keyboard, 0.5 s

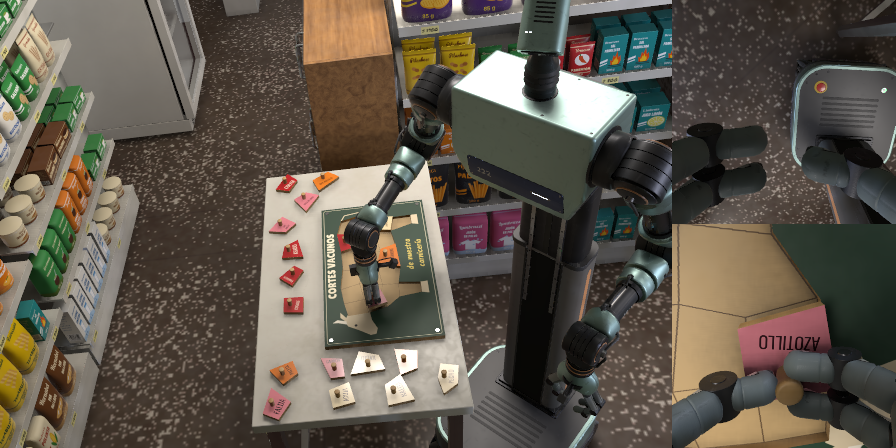R -86 1518 1230, 2 100 -6, 14 -6 -99, 3, tips 0 -11 129, 12 8 130, -12 9 131. L 360 1475 842, 0 100 0, -74 0 67, 18, tips 0 18 129, 12 -17 131, -12 -17 131. Base. Camera 2375, -9 70 71, 99 12 0

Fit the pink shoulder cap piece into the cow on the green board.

R> f11 s2 x2
